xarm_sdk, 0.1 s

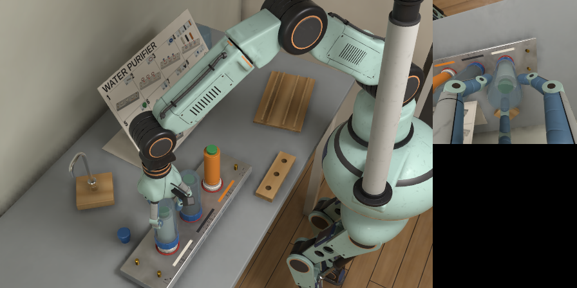R 316 497 184, -1 0 -100, 67 74 0, 51, tips 0 -33 146, 29 17 146, -29 17 146. Base. Camera -135 1033 1189, 33 -57 -75, -87 -50 0
arm.set_servo_cartesian([316.2, 497.3, 183.9, -179.9, -0.4, 137.6])
arm.set_gripper_position(305)
arm.move_thumb(0.0, -33.4, 146.4)
arm.move_index(29.0, 16.7, 146.3)
arm.move_middle(-29.4, 16.6, 146.4)
base.move(0.0, 0.0, 0.0)

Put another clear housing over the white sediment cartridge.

arm.set_servo_cartesian([316.9, 498.1, 181.4, -179.7, 0.1, 137.6])
arm.set_gripper_position(218)
arm.move_thumb(0.0, -19.0, 142.0)
arm.move_index(10.6, 6.2, 139.2)
arm.move_middle(-10.4, 6.3, 139.3)
base.move(0.0, 0.2, 0.0)
